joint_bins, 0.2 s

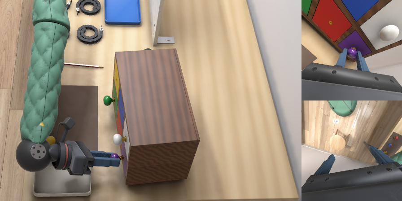R joints 107 27 -85 122 -71 93 -84, 541 48 399, 0 0 -100, 0 100 0, 110. L joints 77 39 -100 77 14 -94 -30, 985 464 71, 45 84 -31, 80 -21 57, 29. Torso joints 678. Camera 1497 42 1222, -42 43 -80, 61 79 10

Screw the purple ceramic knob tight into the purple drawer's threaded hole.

129 128 129 128 129 128 128 255 142 126 106 128 143 131 47 58 126
